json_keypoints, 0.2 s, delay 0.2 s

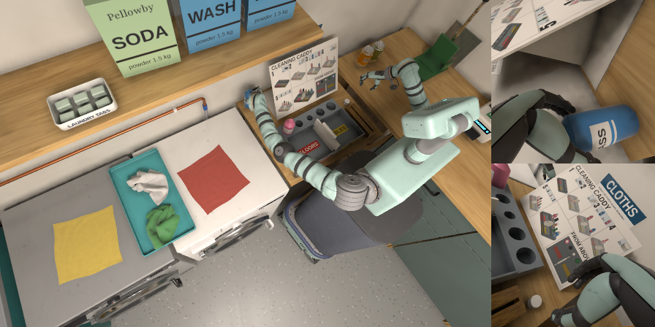R 398 -341 185, 0 0 -100, 94 34 0, 42, tips 13 12 104, 18 66 105, 3 67 105. L 733 136 89, 64 17 -75, -26 96 0, 70, tips 12 2 105, 18 -80 105, 3 -80 105. Base. Camera 71 708 1234, 29 -26 -92, -58 -81 4
{"right": {"points": [398.2, -341.3, 304.5, 369.2, -351.6, 184.5, 427.4, -330.4, 184.6], "thumb": [12.5, 11.9, 104.4], "index": [17.8, 66.4, 105.2], "middle": [3.3, 66.5, 105.0]}, "left": {"points": [656.3, 115.5, 178.6, 721.5, 179.9, 88.9, 745.2, 92.9, 89.0], "thumb": [12.3, 2.5, 104.6], "index": [17.9, -80.3, 105.3], "middle": [3.0, -80.4, 105.2]}, "base": [0.0, 0.0, 0.000]}

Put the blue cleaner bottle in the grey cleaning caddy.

{"right": {"points": [398.3, -341.1, 304.6, 368.9, -351.5, 184.6, 427.6, -330.2, 184.7], "thumb": [12.6, 11.9, 104.5], "index": [18.3, 66.0, 105.2], "middle": [3.1, 66.8, 105.0]}, "left": {"points": [656.5, 115.4, 178.6, 723.4, 173.4, 89.0, 743.6, 99.2, 89.0], "thumb": [12.4, -4.0, 104.7], "index": [17.9, -72.0, 105.3], "middle": [3.1, -72.3, 105.2]}, "base": [0.2, 0.0, 0.000]}
